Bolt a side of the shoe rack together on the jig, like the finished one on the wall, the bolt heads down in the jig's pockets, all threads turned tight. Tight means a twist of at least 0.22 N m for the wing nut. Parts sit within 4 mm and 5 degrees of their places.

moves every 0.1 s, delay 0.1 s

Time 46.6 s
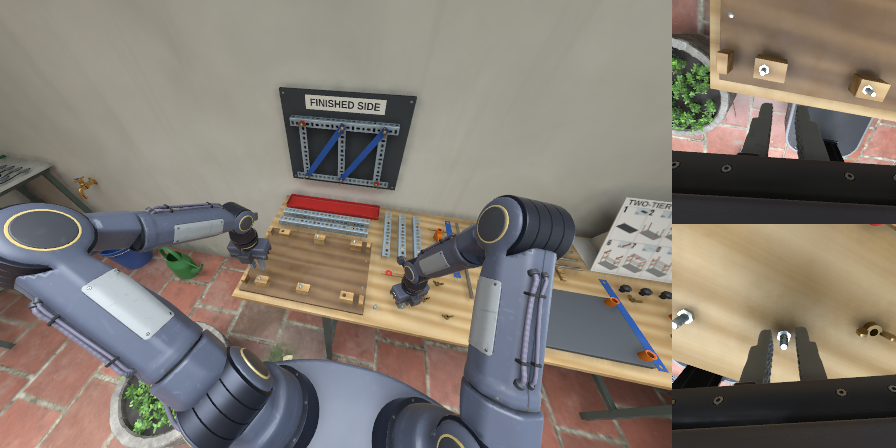C547 R557693332500600500595500531021e568562304 L434659350500600500599500490021e400558294

R501499499501500500479
hold
R500500499
hold
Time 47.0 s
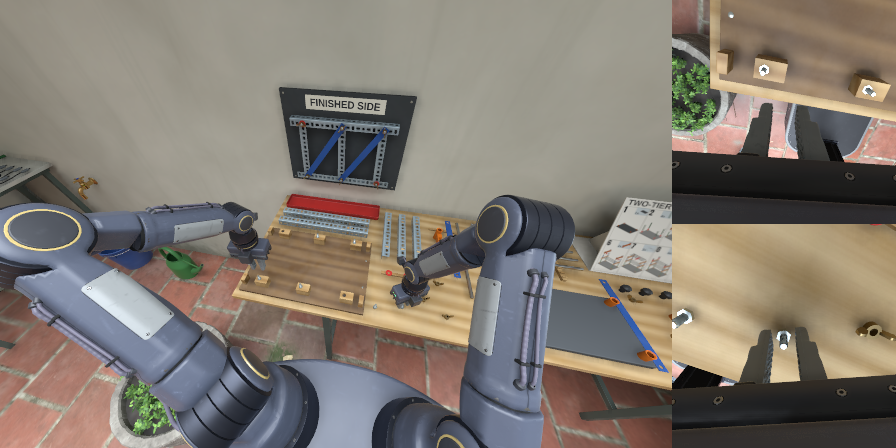C547 R557693332500600500595500531021e568562304 L434659350500600500599500490021e400558294

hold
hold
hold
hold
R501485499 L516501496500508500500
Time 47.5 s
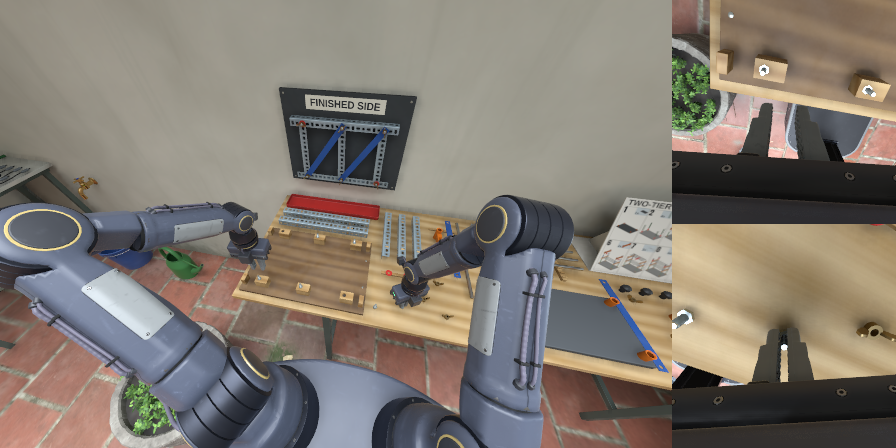C547 R557693332500600500595500531006e568562304 L434659350500600500599500490021e400558294

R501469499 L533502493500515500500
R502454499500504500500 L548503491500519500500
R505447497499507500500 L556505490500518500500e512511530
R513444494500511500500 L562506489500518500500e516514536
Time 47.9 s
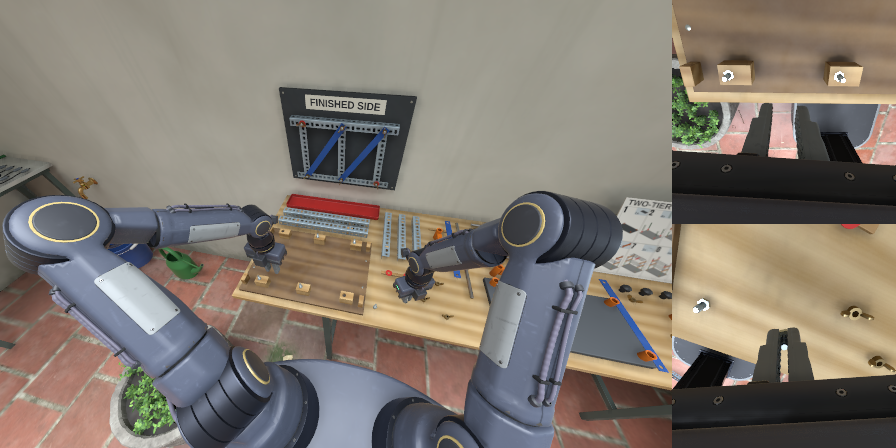C547 R558679332500600501596500527007e569554297 L449661347500600500595500469021e402559299

R523448491500514500500 L563506489501518500500e522515538
R538463486499515500500 L564505488500519500500e529515540
R550480481499515500500 L564505488500519500500e535517540
R557492479500515500500 L564506489500518500500e540518539
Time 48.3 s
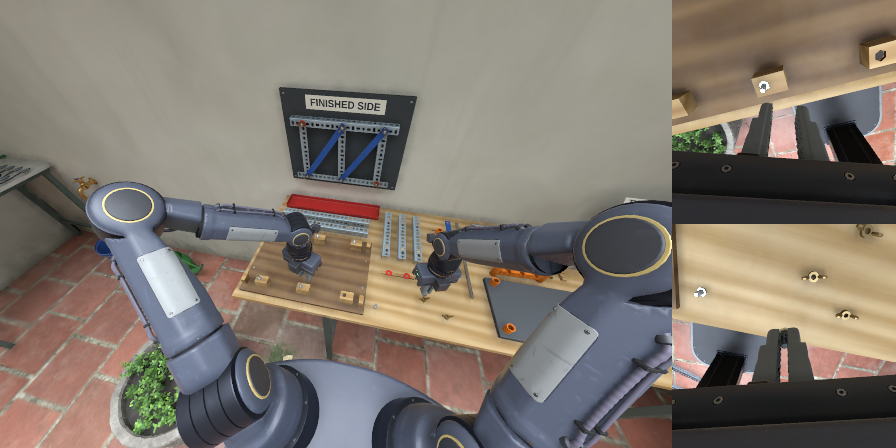C547 R570660328500600500600500508006e575543278 L476664343500600500583500444021e412565315

R558497479500515500500 L563506489500518499500e544518535
R557500479500515500500 L564506488500519499500e549519532
R552501480500515500500 L562506489501518500500e552519527
R543499484500515500500 L564506488500518500500e556520523
